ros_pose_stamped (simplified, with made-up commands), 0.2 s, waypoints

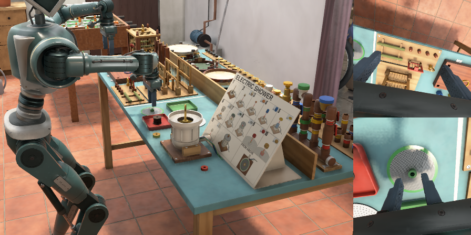R 488 35 48, 1 1 -100, -2 100 1, 34. L 360 294 253, 0 0 -100, 0 100 0, 110. Base. Camera -124 -1718 791, 35 84 -41, 92 -39 0
right_pose: {position: {x: 0.4884, y: 0.0348, z: 0.0478}, orientation: {x: -0.008, y: 1.000, z: 0.004, w: 0.005}}
right_gripper: {position: 0.0340}
left_pose: {position: {x: 0.3600, y: 0.2937, z: 0.2533}, orientation: {x: -0.001, y: 1.000, z: 0.000, w: 0.001}}
left_gripper: {position: 0.1100}
base: {forward: 0.0000, left: 0.0000, turn_left: 0.000}

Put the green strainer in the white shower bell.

right_pose: {position: {x: 0.4887, y: 0.0358, z: 0.0470}, orientation: {x: -0.017, y: 1.000, z: 0.001, w: 0.008}}
left_pose: {position: {x: 0.3599, y: 0.2934, z: 0.2533}, orientation: {x: -0.001, y: 1.000, z: 0.000, w: 0.001}}
